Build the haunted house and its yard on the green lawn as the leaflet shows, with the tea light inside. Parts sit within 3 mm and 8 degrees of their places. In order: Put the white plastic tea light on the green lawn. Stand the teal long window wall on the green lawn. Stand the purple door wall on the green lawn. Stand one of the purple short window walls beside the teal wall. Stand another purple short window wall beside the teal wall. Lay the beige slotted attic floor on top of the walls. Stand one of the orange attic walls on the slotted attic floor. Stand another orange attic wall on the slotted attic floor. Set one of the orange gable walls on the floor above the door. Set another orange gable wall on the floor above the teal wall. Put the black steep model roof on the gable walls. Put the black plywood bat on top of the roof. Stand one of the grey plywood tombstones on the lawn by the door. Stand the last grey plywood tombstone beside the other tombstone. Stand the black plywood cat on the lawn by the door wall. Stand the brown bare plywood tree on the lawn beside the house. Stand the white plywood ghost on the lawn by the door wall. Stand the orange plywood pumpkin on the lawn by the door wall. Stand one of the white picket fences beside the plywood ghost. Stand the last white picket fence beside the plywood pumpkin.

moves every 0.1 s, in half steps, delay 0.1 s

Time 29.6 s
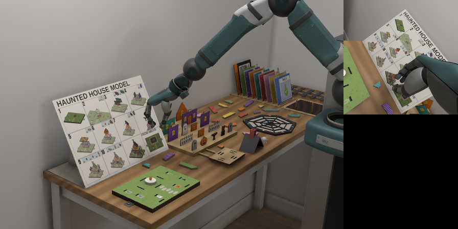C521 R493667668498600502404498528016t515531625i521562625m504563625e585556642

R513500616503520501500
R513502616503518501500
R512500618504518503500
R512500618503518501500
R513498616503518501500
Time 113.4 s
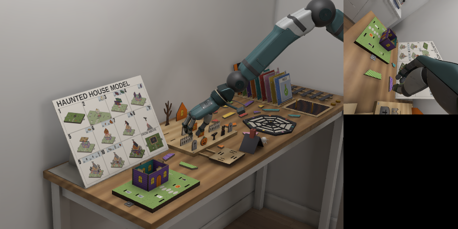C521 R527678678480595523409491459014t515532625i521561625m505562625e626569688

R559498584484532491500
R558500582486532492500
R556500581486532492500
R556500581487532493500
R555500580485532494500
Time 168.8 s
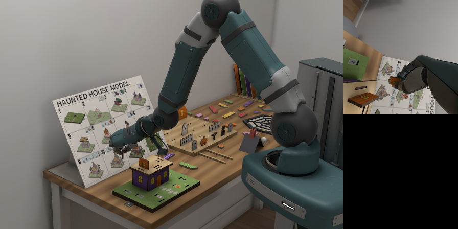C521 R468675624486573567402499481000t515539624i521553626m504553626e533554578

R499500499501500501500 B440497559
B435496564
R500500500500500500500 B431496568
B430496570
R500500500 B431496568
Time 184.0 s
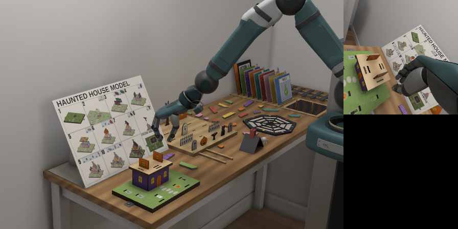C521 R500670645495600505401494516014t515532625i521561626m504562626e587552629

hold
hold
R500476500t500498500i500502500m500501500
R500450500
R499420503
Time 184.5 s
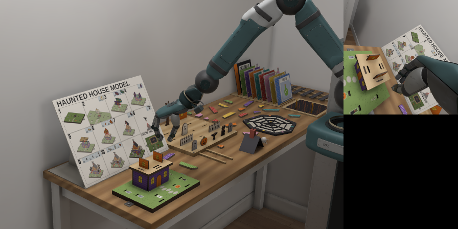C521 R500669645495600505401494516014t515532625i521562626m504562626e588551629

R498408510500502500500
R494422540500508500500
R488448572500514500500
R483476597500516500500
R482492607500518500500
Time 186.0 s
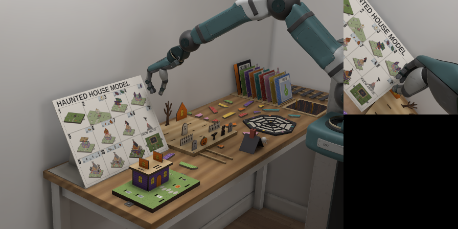C521 R490650707497600506413495548017t515530625i521563626m504563626e586561651

R485500609502512499500
R485506605500510500500
R489534585501510502500
R492564561
R495590534
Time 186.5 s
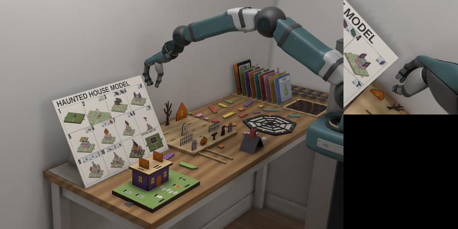C521 R486652732498600506418495557017t515530625i521563626m504563626e580578664

R498602513
R501606502501500502500
R502604499
R502588499
R500568500500500500500
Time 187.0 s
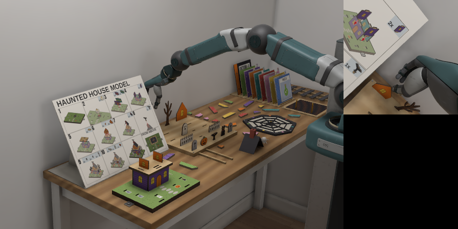C521 R485677737498600507419494558017t515530625i521563626m504563626e576593669

R500544500
R500526500
R500512500
hold
hold
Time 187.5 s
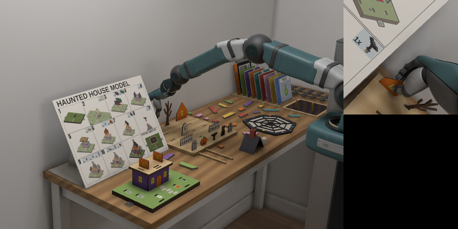C521 R485688737498600507419494558017t515530625i521563626m504563626e574600670

hold
hold
hold
R501500497
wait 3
Rt500507500i500494500m500494500
hold
Rt500506500i500494500m500493499
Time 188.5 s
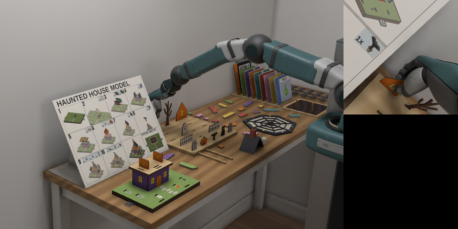C521 R485689736498600507419494558015t515532625i521562626m504561626e574599670

Rt500506499i500494499m500493499
Rt500506500i500494500m500494500
Rt500502500i500494500
Rt501504498i499498499m500499499
Rt501509496i499496497m500499497
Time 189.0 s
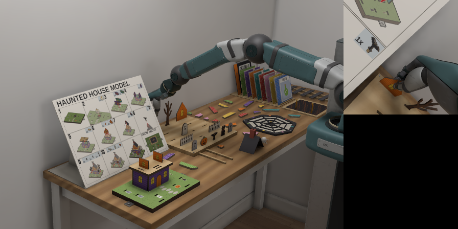C521 R485688736498600507419494558001t515538626i522554627m504553627e574599670

Rt501512496i499496497m500499498
Rt501510497
Ri500494498m500496499
hold
R501488497
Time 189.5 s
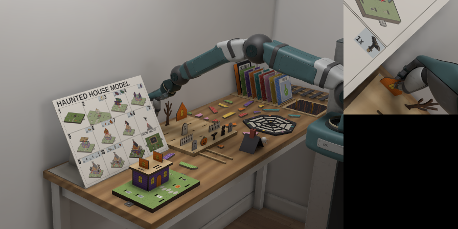C521 R485689736498600507419494558000t515540624i521555625m504554626e574599670

R504468495
R520454483
R547458461
R568464444
R576472437
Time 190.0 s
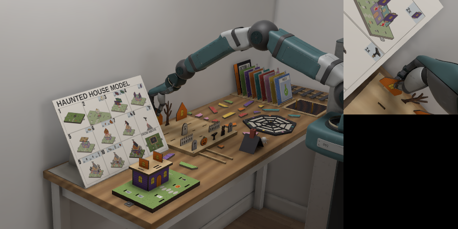C521 R491681731497600507419494558000t515539624i522554625m504554626e577588668

R576478437
R576480435
R576480435
R576480435
R577480437499500498500
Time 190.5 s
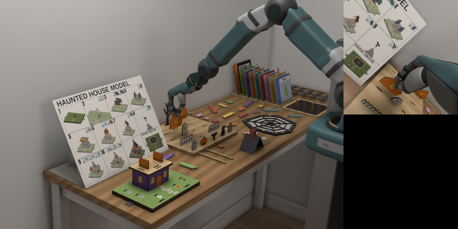C521 R511675715497600507419493558000t515539624i522554625m504554626e587565659

R576480437
R577480437
R576480435
R576480435
R575480436499498498500
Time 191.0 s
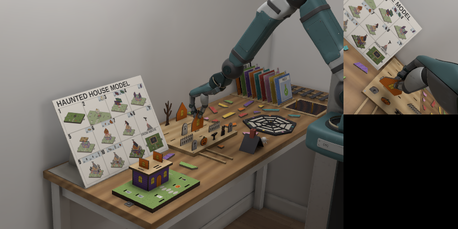C521 R531669699497600507418493558000t515539624i522554625m504554626e599550650

R568482444
R557484454
R540490468
R525494478
R514496488
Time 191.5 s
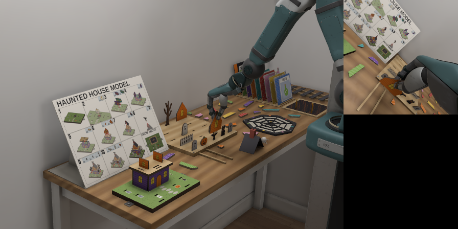C521 R545666687497600507418494557000t515539624i522554625m504554626e610541641

hold
Ri499494498m500495498
hold
hold
B502500500
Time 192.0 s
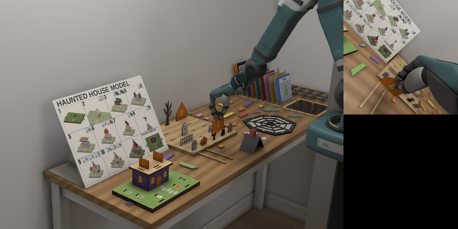C521 R546665686498600506418494557000t515539624i521554625m504553626e612541639

B510500500
B521500500
B533500500
B543500500
B551500500
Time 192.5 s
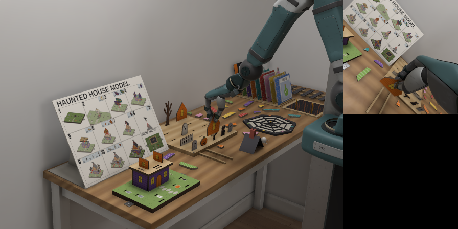C521 R541665678498600506418494557000t515539624i521554625m504553626e607541633

B559500500
B565500500
B569500500
B571500500
R500500500 B570500500
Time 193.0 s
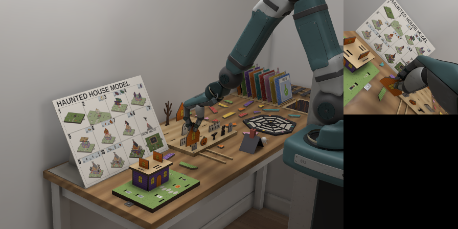C521 R521665653498600506418494557000t515539624i521554625m504553626e589541609

B569500500
B565500499
B560500499
B553500500
B544500500
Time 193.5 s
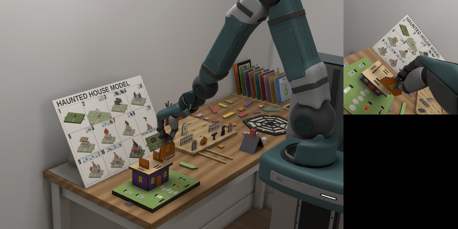C521 R500665626498600506418494557000t515539624i521554625m504553626e567541582

B534500500
B523500500
B511500500
hold
hold
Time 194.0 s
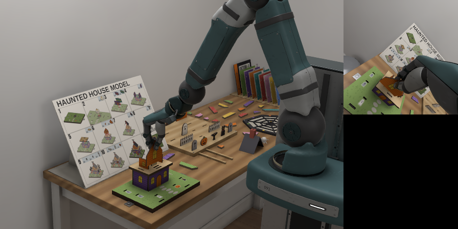C521 R492665616498600507418494557000t515539624i521554625m504553626e558541570

R502502512502500499500t500509497m501496497 B500500500
R502506521504500498500
R504510529505500497500
R506512528505500497500
R506514520
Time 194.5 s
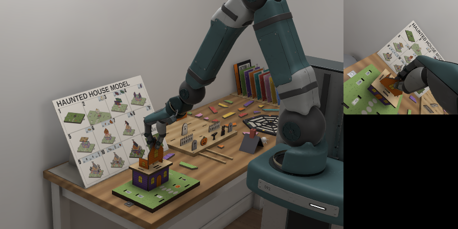C521 R493667621499600509418494557000t515539624i521554625m505553625e557542572

R502514508503500501500
R501512502
hold
hold
hold
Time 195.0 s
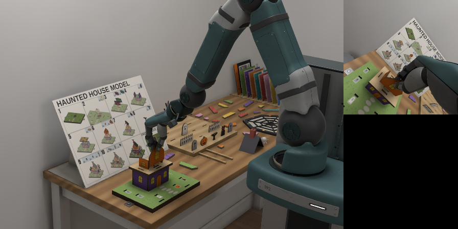C521 R493669623499599510418493557000t515539624i521554625m505553625e555543574

R499502503499502498500
R498504505497504499500
R498506508496504500500
R498506505
R500506500
R502508499
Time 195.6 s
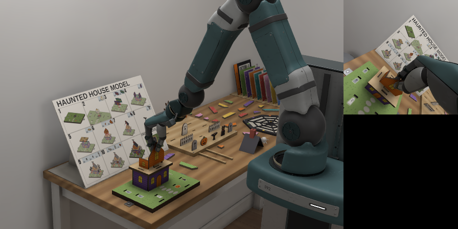C521 R493670624500600508419495559000t515539624i521554625m505553625e554544576

R500508500
R500508500
R500508500
R500508500
R500506500
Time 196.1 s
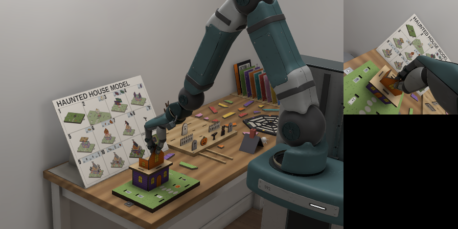C521 R493672623499600508419495559000t515539624i521554625m505553625e552545577

R502504499500500500500
R502504499
R500500500
hold
hold
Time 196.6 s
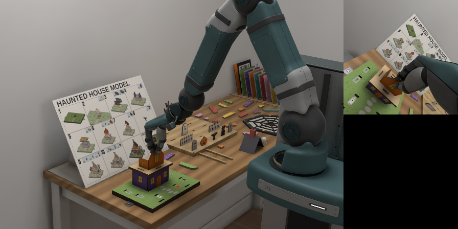C521 R493672623499600508419494559000t515539624i521554625m505553625e552545577

hold
Rm500496499
hold
Rt500506498i499496498m500497499
Rt500502499i500499499m500499499
Rt500499500i500501500m500501499
Rt500497500i500503500m500504499
Rt500495500i500506500m500506500
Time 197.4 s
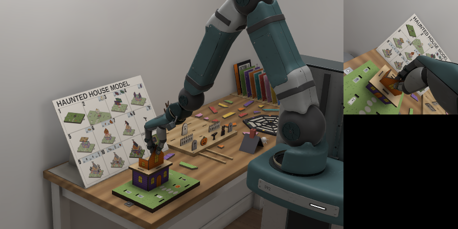C521 R493672623499600508419495559002t514538624i521555625m505555625e552545577

Rt500494500i500507500m500506500
Rt501496500i500504500m500504501
hold
R500496500
R500478500
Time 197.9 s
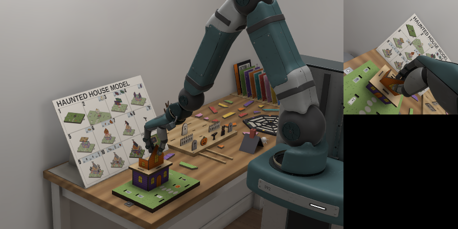C521 R493672623499600508419495559014t515532624i521561625m505561625e552545577

R499460498502498499500
R499442498505492497500
R499440498508488494500
R499454498508486494500
R499474498509488495500
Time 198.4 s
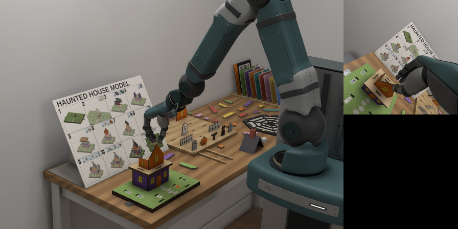C521 R493661623501599512416495553014t515532624i521561625m505561625e559540571

R499488498507490496500
R500492500
hold
hold
hold
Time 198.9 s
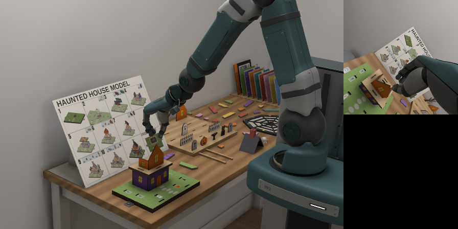C521 R493658623503599516413494548014t515532624i521561625m505561625e562539568

B497500500
B490500500
B481500500
B470500500
R501500502500498500500 B461500500
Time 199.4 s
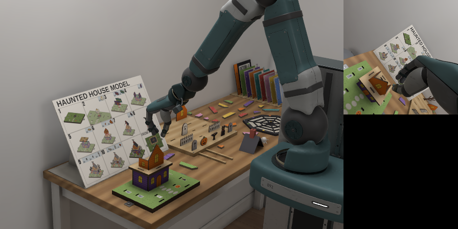C521 R496658627503599516413495549014t515532624i521561625m505561625e564539571

B452500499
B445500499
B438500499
B433500500
B430500500
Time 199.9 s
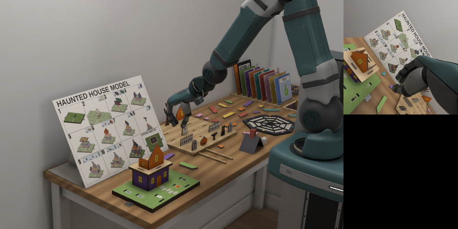C521 R513658649503599517412495548014t515532624i521561625m505561625e579539591

B428500499
B427500499
B428500499
B430500500
B434500499
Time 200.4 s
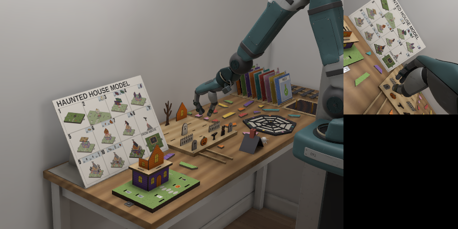C521 R536658678503599516413495548014t515532624i521561625m505561625e602539620

B439500499
B446500499
B453500500
B461500500
B471500500
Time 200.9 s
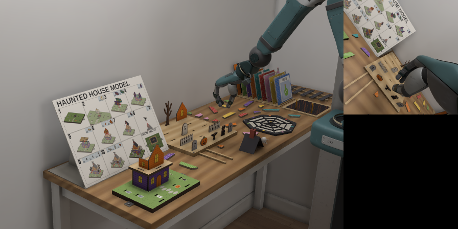C521 R554658701503599516413495548014t515532624i521561625m505561625e621539644

B481500500
B491500500
hold
hold
hold
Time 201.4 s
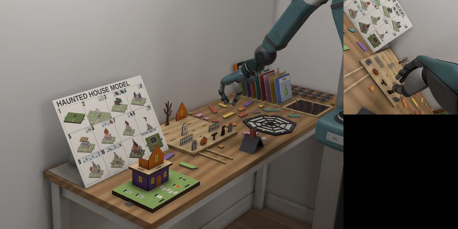C521 R558658706503599516413495548014t515532624i521561625m505561625e626539651

hold
R488506520500502500500t500499500i500501500m500502500
R473512539
R457518564500504500500
R450522579500506500500t500499500
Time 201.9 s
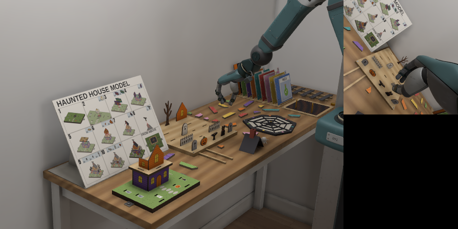C521 R555660711504599516413495549016t515532624i521562625m505563625e624541654

R445524588500506500500
R445526588
R444524589503504501500
R445524588501504502500
R445524588501504502500
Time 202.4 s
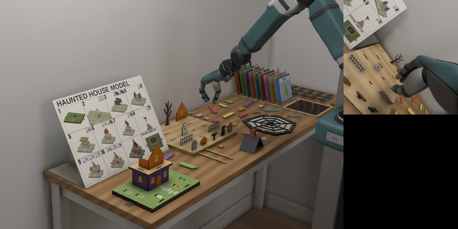C521 R541666734505599516416495553017t515531624i521562625m505563626e611552668

R444524589501504502500
R444524589503504501500
R444526589
R445526588503502501500
R445526588501504502500
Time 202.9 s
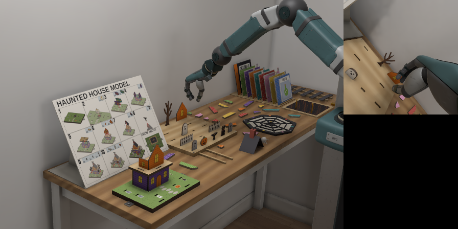C521 R526673756506598516417496556017t515531624i521562625m505563626e601570681

R448534585
R452544576
R469552548503500501500
R486552521
R497542504
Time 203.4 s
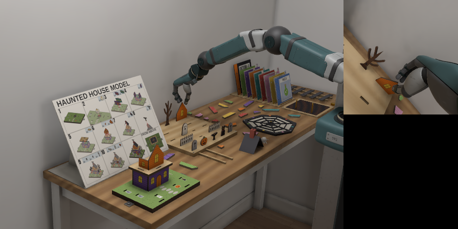C521 R516683773506598516418496557017t515531624i521562625m505563626e594596691

R500528500
R500514500
hold
hold
Rt500505500i500496500m500495500
R500500500
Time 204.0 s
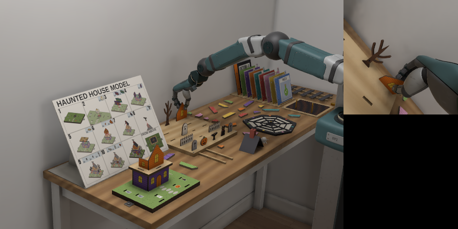C521 R515688774506598517418495557016t515531624i521562625m505563626e593601692

Rt500505500i500496500m500494500
Rt500504500i500495500m500494500
Rt500504500m500494500
Rt500504500i500495500m500494500
Rt500501500i500495500
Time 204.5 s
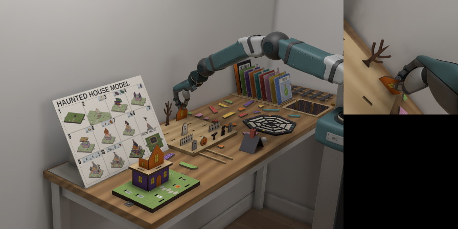C521 R515688774506598517418495557002t515538625i521555625m505554626e593601692

Rt500503499i500499499m500499499
R500498500t501507497i499498498m500498498
R503480496t501511496i499496498m500498498
R507458492m500497498
R528446471t500508497i500495498
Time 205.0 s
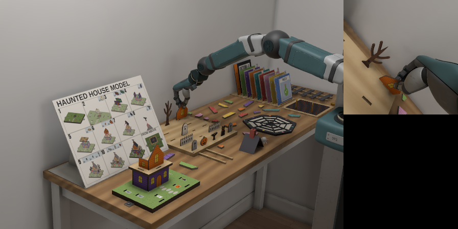C521 R516686773506598517418495557000t516539624i521555625m504553626e593600692

R549450451i500494498
R563456439
R567462434
R567464434
R569464434
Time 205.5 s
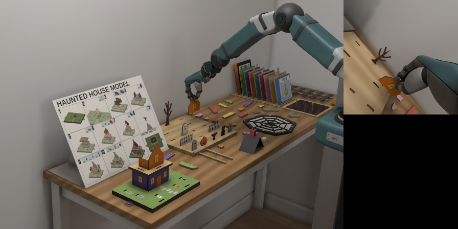C521 R529674760505598518418494557000t515539624i521554625m504553625e600576685

R569466434
R569466434499500498500
R567466434
R567464434
R567466434497502499500
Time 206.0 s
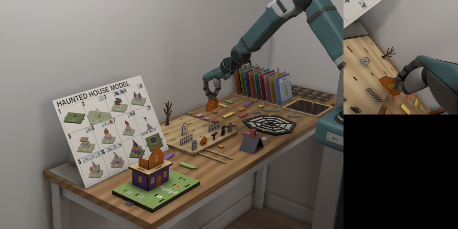C521 R546665743506598518418494557000t515539624i521554625m504553625e611556674

R565466435
R555472446
R543478458
R529486473499500498500
R518492483
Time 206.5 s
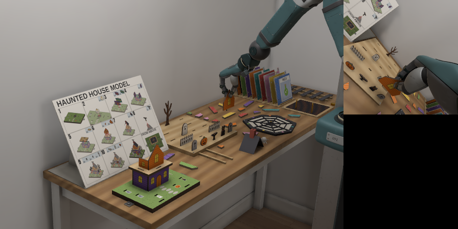C521 R560658729506598518419494558000t515539624i521554625m504553625e622544662

R510496493
hold
hold
hold
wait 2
B504500500
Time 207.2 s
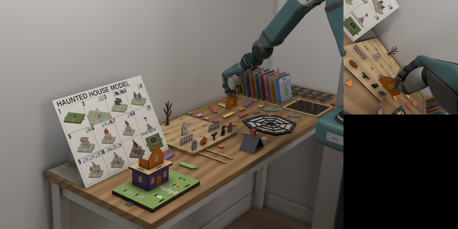C521 R562657728506598517419495558000t515539624i521554625m504553625e624542660

B512500500
B522500500
B532500500
B541500500
B548500500
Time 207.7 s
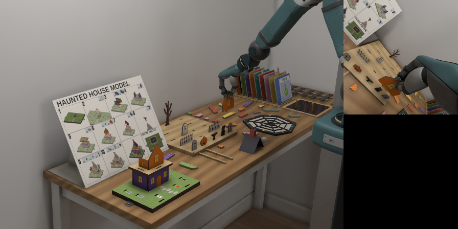C521 R557657722506598517419495558000t515539624i521554625m504553625e619542654

B554500500
B560500501
B566500501
B570500501
B573500500
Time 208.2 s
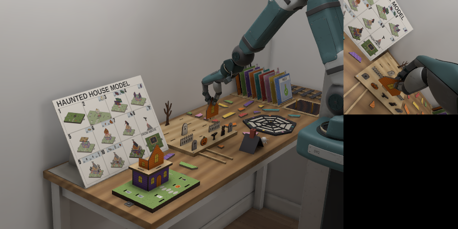C521 R539657699506598517419495558000t515539624i521554625m504553625e602542631

B574500500
B574500500
B573500501
B571500501
B568500501
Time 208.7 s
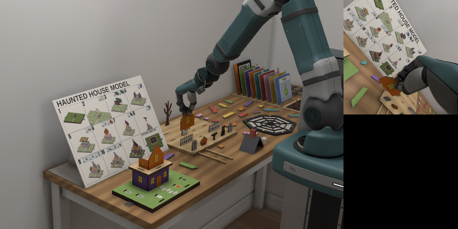C521 R515657669506598517419495558000t515539624i521554625m504553625e578542602

B563500500
B557500500
B550500500
B543500500
B535500500
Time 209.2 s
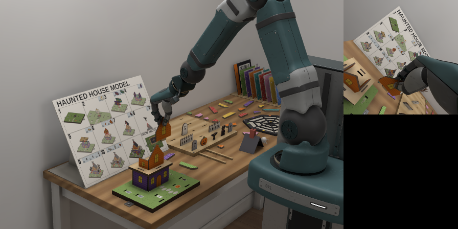C521 R496657645506598517419495558000t515539624i521554625m504553625e559542577

B526500500
B517500500
hold
hold
hold
